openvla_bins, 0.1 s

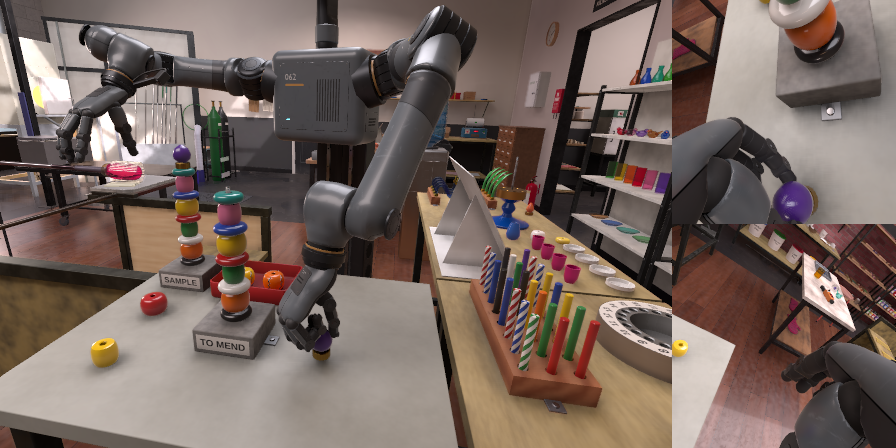R -475 -147 718, -3 95 31, -43 27 -86, 96, tips 17 -13 122, 29 106 123, 6 107 125, -18 107 121. L -28 187 570, 36 84 39, 82 -49 29, 17, tips 14 -22 123, 25 -68 125, 6 -44 71, -13 -40 62. Camera 401, 3 -95 -31

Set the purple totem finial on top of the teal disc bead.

128 128 128 128 128 128 255 128 128 128 128 128 128 128 128 128 128 128 128 127 114 123 128 129 128 6 128 128 128 128 128 128 128 128 127 128 128 127
